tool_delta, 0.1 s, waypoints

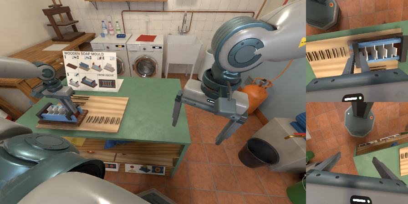R 138 320 194, 0 100 0, -88 0 47, 128. L -476 500 437, -1 100 0, -100 -1 7, 19. Camera 1438, 0 70 71, 100 0 0

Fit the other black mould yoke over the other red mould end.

R500500500500500501500 L500499501501500501515
